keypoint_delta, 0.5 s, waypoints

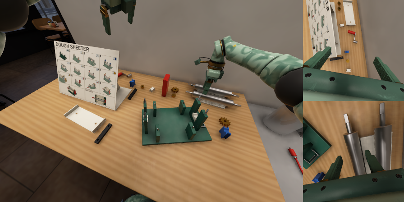R 300 368 435, -4 99 -14, 40 15 91, 58. L -132 89 516, -28 85 44, 64 -18 75, 110. Base. Head 5 47. Camera 444, 0 73 69, 100 0 0

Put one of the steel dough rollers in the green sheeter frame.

R545546476499501500499501500 L500500500 B500500500
